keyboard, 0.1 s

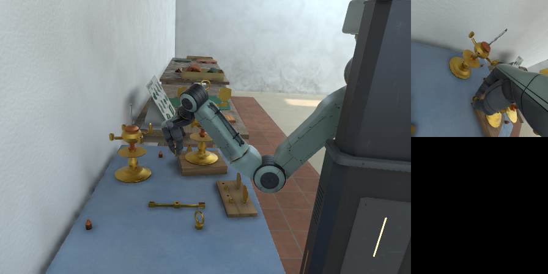R -87 433 1013, 14 98 16, -66 -3 75, 0, tips 19 42 149, 22 68 150, 8 54 77, -13 51 68. Base. Camera 602, 2 35 94, 100 -5 0

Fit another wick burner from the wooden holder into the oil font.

> a19 r11 w6 e1 thumb 0 2 0 index 0 -1 -1
